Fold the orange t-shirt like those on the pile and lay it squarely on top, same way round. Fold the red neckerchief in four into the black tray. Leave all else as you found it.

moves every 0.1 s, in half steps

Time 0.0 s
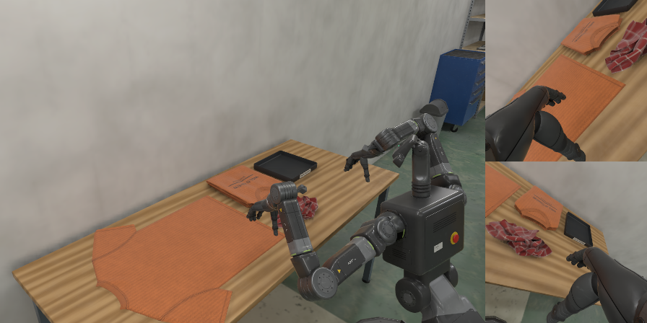C525 R626686613500600500445500584096t515488623i521606624m504606625r487607622l472604602e700642644 L525705544500600500555500417096t515512623i521394624m504394625r487393622l472396602e562709472

R502498499 L502498499
R504494498 L504492498
R505484497e492496502 L504482498e499494503
R505470497501500502500e492490502 L504470498501500502500e499484503
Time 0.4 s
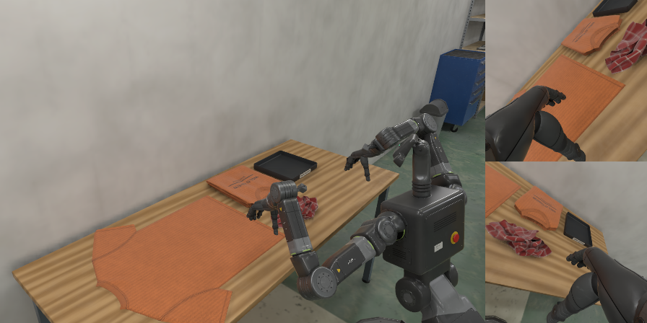C525 R626684613500600500445500584096t515488623i521606624m504606625r487607622l472604602e700642644 L525703544500600500555500417096t515512623i521394624m504394625r487393622l472396602e562709472

R504458496e493478499 L505458497e500470500
R504454496e496472496 L505452497e500460500
R504442498e497466495 L504440498e498450501
R503446501e499466494 L503444501e501448497
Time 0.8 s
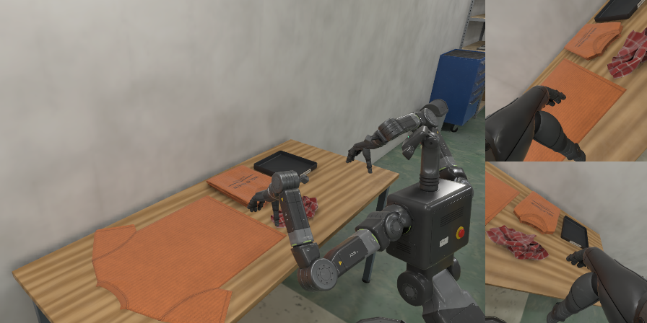C525 R626673612500600500445500584096t515488623i521606624m504606625r487607622l472604602e700637644 L526693543500600501555501417096t515512623i521394624m504394625r487393622l472396602e561701473

R503452501e499466494 L503450501e504452494
R503456501e501464493 L503456501e505454493
R503452501e501462493 L503450501501500502500e505450493
R503450501e501460493 L503450501e505448493
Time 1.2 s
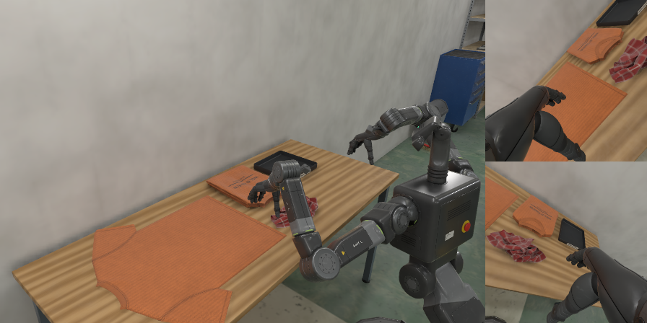C525 R626664612500600500445500584096t515488623i521606624m504606625r487607622l472604602e700629643 L526683543499600501555501417096t515512623i521394624m504394625r487393622l472396602e561690472

R503452501e501462493 L503452501e505448493
R503454501e499462494 L501452502e504448494
R501454502e499464494 L501452502e504448494
R501454502e499464494 L501452502e504450494
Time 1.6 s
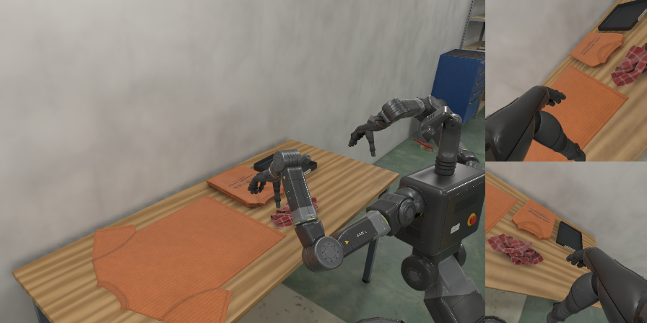C525 R626655612500600500445500584096t515488623i521606624m504606625r487607622l472604602e701622641 L526674543499600501555501417096t515512623i521394624m504394625r487393622l472396602e562679471

R501456502e497466495 L501456502e503452496
R501458502e497466495 L501456502e503454496
R502458504e498466496 L501456502e503454496
R502456504e496466497 L503454501499500498500e503452496
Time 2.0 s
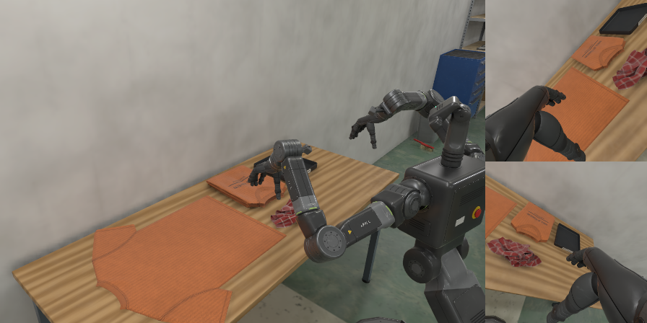C525 R626646613500600500445500584096t515488623i521606624m504606625r487607622l472604602e701615641 L526665544499600501555501417096t515512623i521394624m504394625r487393622l472396602e563669470

R502452504e495466498 L502452504e501450497
R501454502e492468497 L502452504e502452499
R501458502e491472500 L501458502e502458499
R501468502e490478503 L501466502e503468501
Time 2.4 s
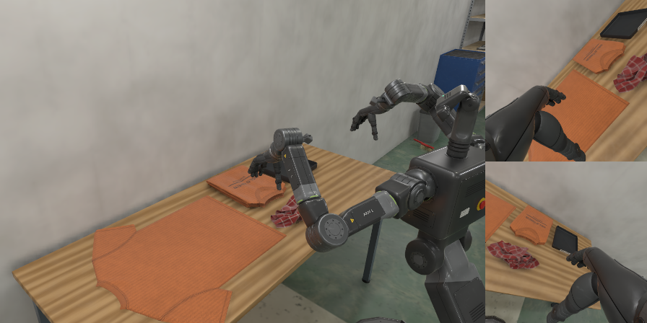C525 R626637613500600500445500584096t515488623i521606624m504606625r487607622l472604602e700609641 L526657544500600500555500417096t515512623i521394624m504394625r487393622l472396602e563659469

R501480502e488490504 L501478502e502482504
Re488504504 Le498496505
R502498504
L503498501
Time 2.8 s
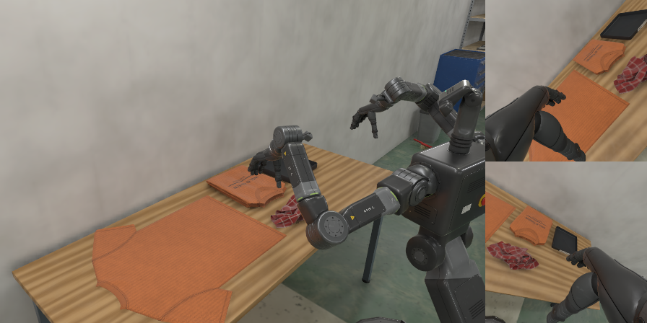C525 R626636613500600500445500584096t515488623i521606624m504606625r487607622l472604602e699609642 L525655544500600500555500417096t515512623i521394624m504394625r487393622l472396602e563657470

R503494501
hold
hold
B500501500
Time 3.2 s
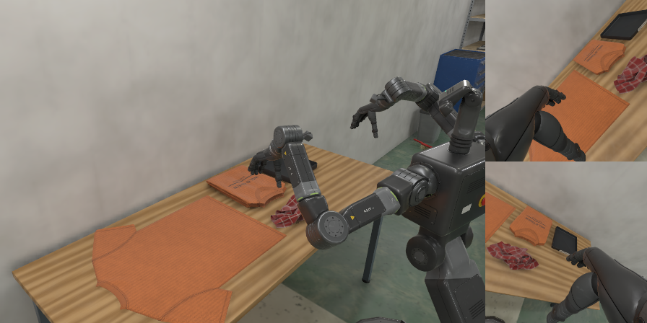C525 R626636613500600500445500584096t515488623i521606624m504606625r487607622l472604602e699608642 L526655544500600500555500417096t515512623i521394624m504394625r487393622l472396602e563657470

B501505501
B502511503
B503518505
R496498497499500498500 B503524507
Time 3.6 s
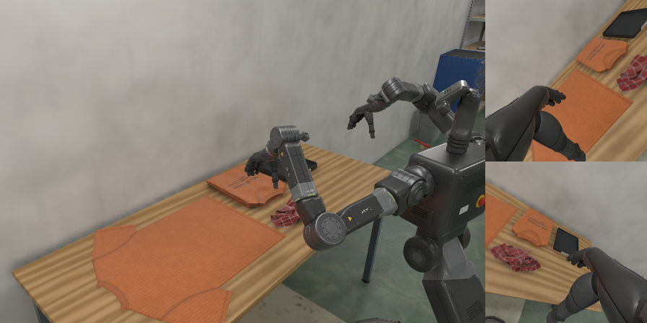C525 R621636611499600500444500583096t515488623i521606624m504606625r487607622l472604602e694608640 L521655540500600500556500417096t515512623i521394624m504394625r487393622l472396602e560657468

B504530508
B505535509
B505540510
B506544512
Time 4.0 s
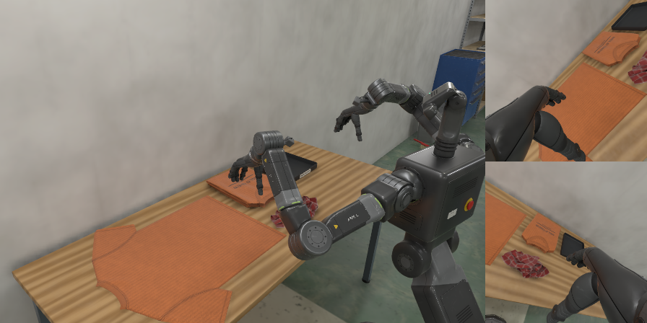C525 R605636602500600500442500582096t515488623i521606624m504606625r487607622l472604602e678608634 L507655529500600500558500419096t515512623i521394624m504394625r487393622l472396602e549657458

B506548513
B507552514
B507556515
B508559516
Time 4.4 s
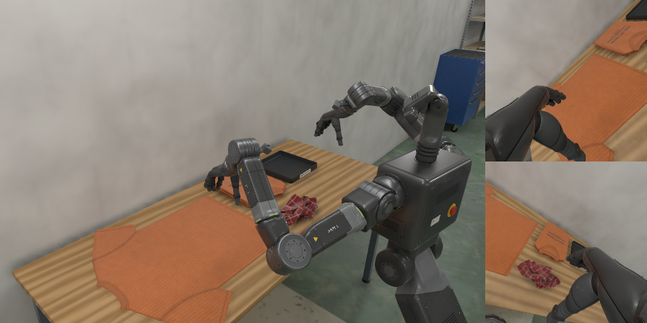C525 R582636588500600500439500579096t515488623i521606624m504606625r487607622l472604602e655608624 L487655511500600500562500421096t515512623i521394624m504394625r487393622l472396602e533657443

B508559516
B508561516
B508561516
B508563517
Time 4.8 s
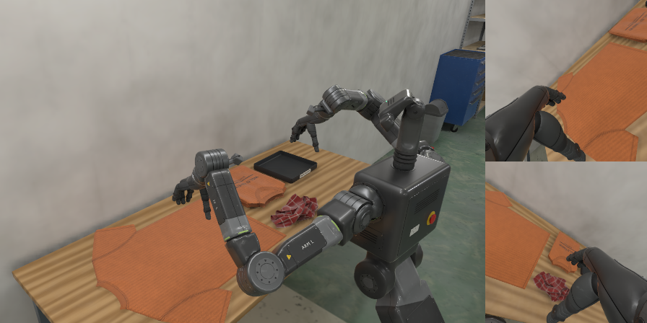C525 R556636572500600500435500576096t515488623i521606624m504606625r487607622l472604602e628608611 L466655491500600500565500424096t515512623i521394624m504394625r487393622l472396602e514657425

B508561517
B508561516
B508559516
B507557515
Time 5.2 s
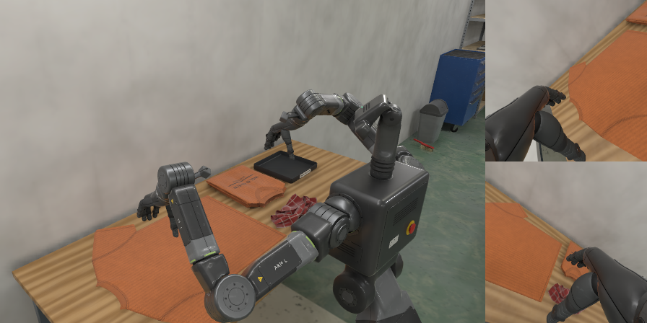C525 R532636555500600500431500573096t515488623i521606624m504606625r487607622l472604602e602608597 L445655469500600501569500428096t515512623i521394624m504394625r487393622l472396602e497657405

B507552514
B507550513
B506545513
B505541511
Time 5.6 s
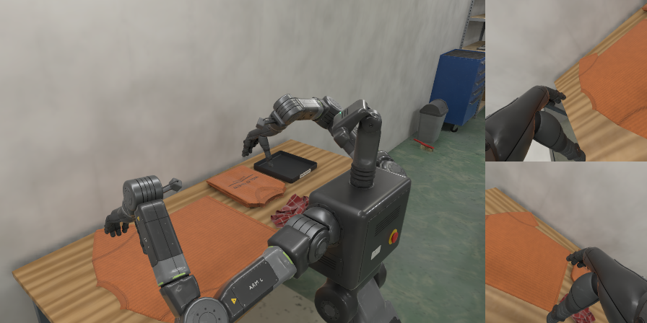C525 R513636540500600500429501570096t515488623i521606624m504606625r487607622l472604602e581608585 L430655451500600501572500430096t515512623i521394624m504394625r487393622l472396602e483657389

B505536510
B505530508
B504525507
B503520505
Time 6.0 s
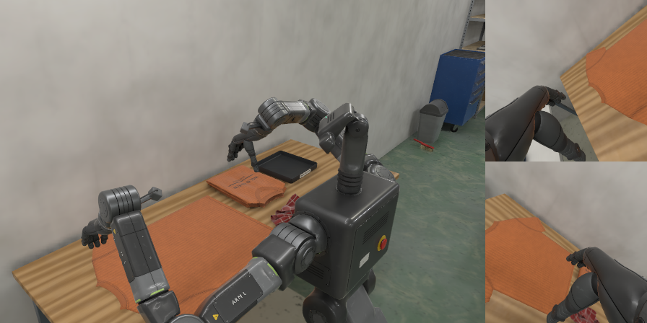C525 R502636531500600500427500569096t515488623i521606624m504606625r487607622l472604602e567608577 L420655440500600501573500432096t515512623i521394624m504394625r487393622l472396602e475657378

B501514504
B501507502
hold
hold
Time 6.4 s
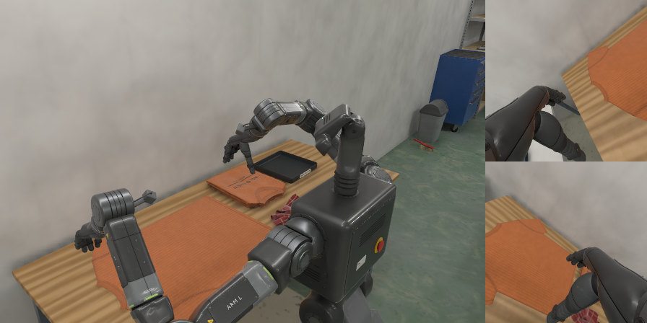C525 R500636529500600500427500568096t515488623i521606624m504606625r487607622l472604602e564608574 L419655437500600501574500432096t515512623i521394624m504394625r487393622l472396602e473657375

hold
hold
hold
hold
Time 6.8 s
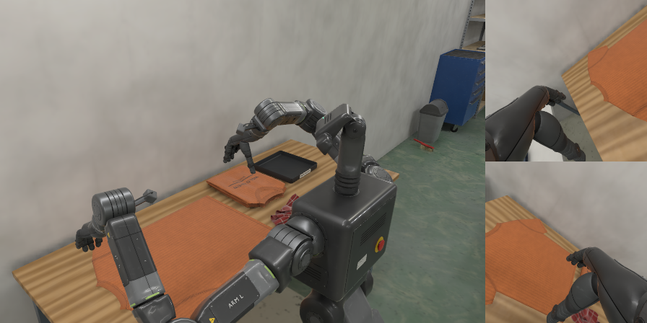C525 R500636529500600500427500568096t515488623i521606624m504606625r487607622l472604602e563608574 L419655438500600501574500432096t515512623i521394624m504394625r487393622l472396602e473657375

hold
hold
hold
hold
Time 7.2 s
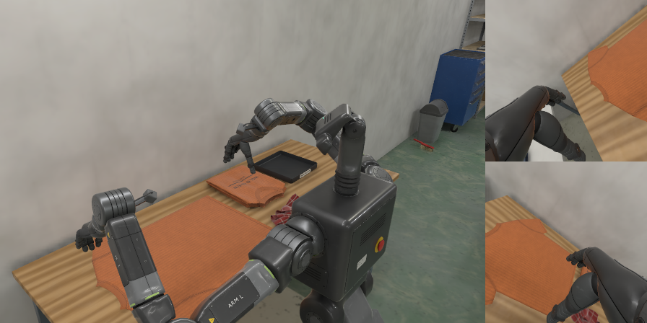C525 R500636529500600500427500568096t515488623i521606624m504606625r487607622l472604602e563608574 L419655438500600500574500432096t515512623i521394624m504394625r487393622l472396602e473657375

E498501
E481506
E451514
E419524
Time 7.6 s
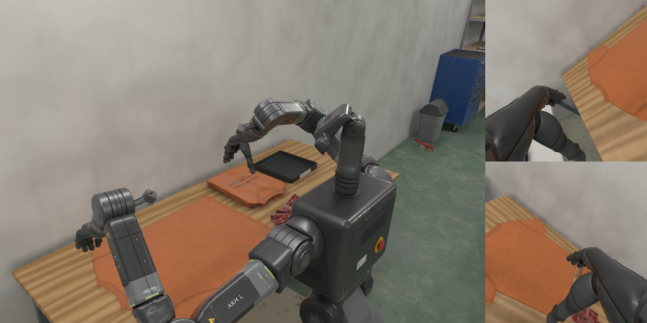C525 R500636529500600500427500568096t515488623i521606624m504606625r487607622l472604602e563608574 L419655438500600501574500432096t515512623i521394624m504394625r487393622l472396602e473657375

E400530
E402530
E424523
hold
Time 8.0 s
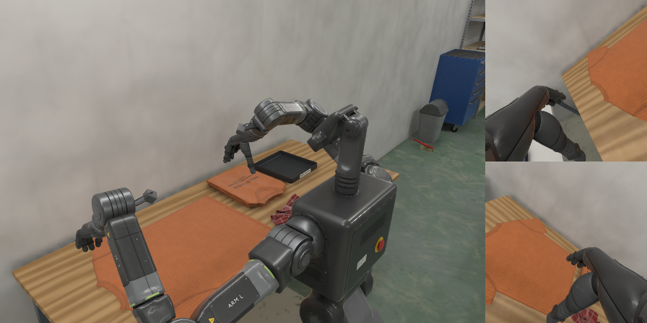C525 R500636529500600500427500568096t515488623i521606624m504606625r487607622l472604602e563608574 L419655438500600500574500432096t515512623i521394624m504394625r487393622l472396602e473657375

hold
hold
hold
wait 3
R503494500e490506498 L501492501
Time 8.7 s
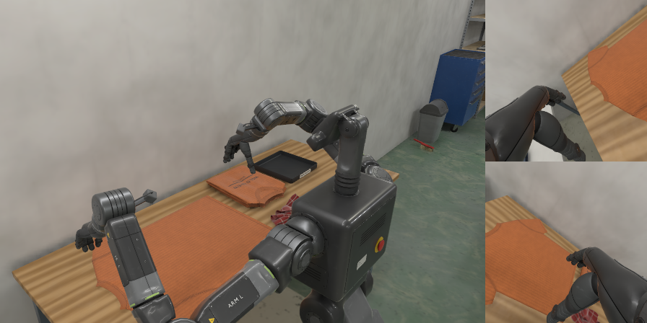C525 R500636529500600500427500568096t515488623i521606624m504606625r487607622l472604602e563608574 L419655438500600500574500432096t515512623i521394624m504394625r487393622l472396602e473657375

R503478500e482508498 L503478500e494496511
R503462500e475504496 L503462500e491488517
R503454503e476494495 L503452503e490478518
R501460504e485482495 L501458504e492474515
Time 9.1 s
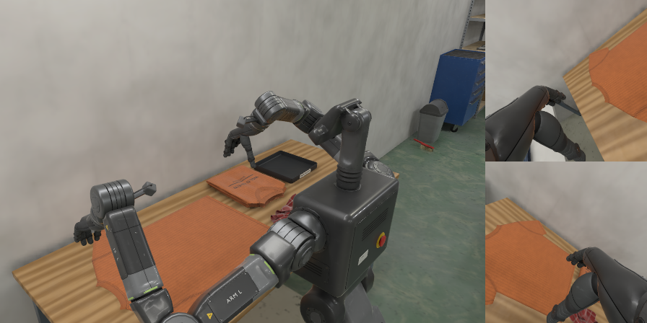C525 R500629529500600500427500568096t515488623i521606624m504606625r487607622l472604602e560609573 L419649437500600501574501432096t515512623i521394624m504394625r487393622l472396602e471654377

R501470504e493478498 L500468503e492486515
R501486501 L501486501e495500513
Le497506508
hold
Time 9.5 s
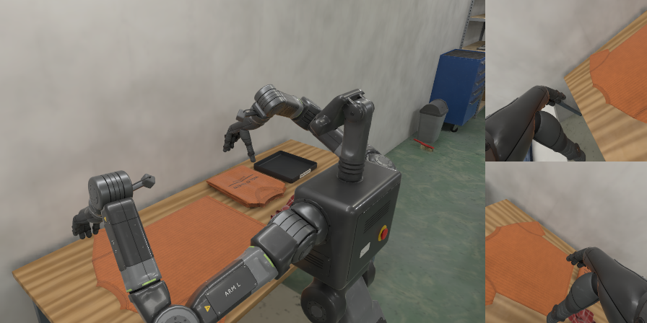C525 R500626529500600500427500568096t515488623i521606624m504606625r487607622l472604602e559606574 L419645438500600501574500432096t515512623i521394624m504394625r487393622l472396602e470652380

hold
hold
R511512512t500504501i500497501m500496500r500496500l500497502e514498509 L510510507t500497501i500503501m500504500r500504500l500503502
R518528522t500509501i500491501m500491500r500491500l500493504e533494521 L516526515t500491501i500509501m500509500r500510500l500507504
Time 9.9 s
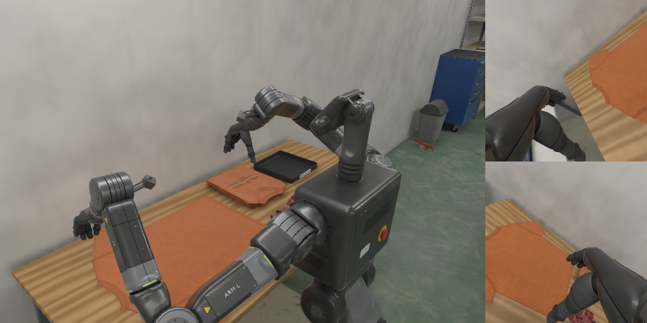C525 R500628530500600500427500568096t515490624i521604625m504604625r488604622l472603603e560606574 L419647438500600501574500432096t515511624i521396625m504396625r488396622l472397603e470653380

R527548538t500511501i500489501m500488500r500488500l500491504e558488533 L526544525t500488501i500511501m500512500r500512500l500509505e511544506
R534562545t500513500i500488500m500488500r500488500l501491504e574484538 L533554532t500488500i500512500m500512500r500512500l501509504e519540496
R539574551t500512500i500489500m500488500r500488500l501492503e579488538 L537564534t500489500i500511500m500512500r500512500l501510504e524546497
R542578551t500512500i500489500m500488500r500488500l500491502e571510538 L540570534t500488500i500511500m500512500r500512500l500509502
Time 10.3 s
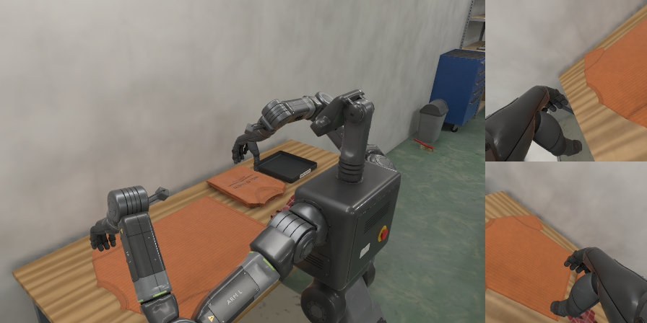C525 R507641539500600500427500568068t515506624i521588626m504589625r488589622l473592608e574604582 L425659444500600500574500432069t515495624i521412626m504411625r488411622l473409609e473662380

R539578551t500513500i500489500m500488500r500488500l500491501e558536539 L540570534t500486500i500511500m500512500r500512500l500511501
R538580549500498500500t500506500i500490500m500494500r500495500l500493501e550554536 L540570534t500496500i500501500m500501500r500505500l500505500
R535582549t500504500i500495500m500495500r500495500l500494500e554554534 L540570534t501484498i500507499m500503499r500504500l500504500
R537582548t500503500i500497500m500496500r500497500l500495500 L543570531t500499500i500504500m500504500r500503500l500503500
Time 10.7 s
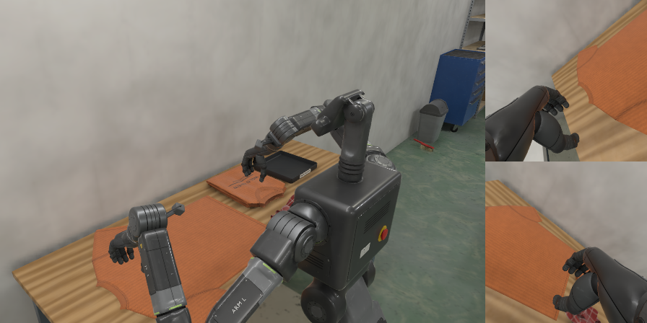C525 R514658549500600500426500567049t515514624i521578626m504579625r488580622l473581609e585613589 L433673451500600500574500432048t516482624i521420625m504418625r488420622l472418609e479673382

R537582548t500507499i500497499m500497499 L544568530t500498500i500505500m500505500
R537582545t500501500i500499500m500498500 L546568531500498500500t499500500m500500501l500502500
R535584546t500504500i500497500m500498500 L546570531t501485498i500507499m500502500
R534584545t500498500i500501500m500500501 L547570530t500501500i500501500
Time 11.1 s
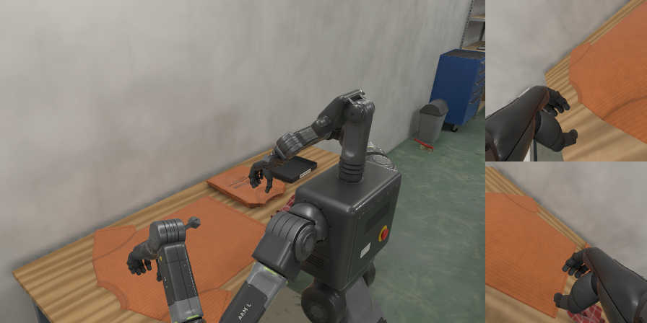C525 R521674558500600500426500567042t515519624i521575625m504576625r488578622l473579609e597624594 L442688457500600500574500433037t516475623i521426625m504422625r488422622l472420609e486682382

R534586545t500499500i500501500 L547570530i500499500
R533586544m500501500 L547570530
R531584542501498501500 L547568527
R533586541 L549568526
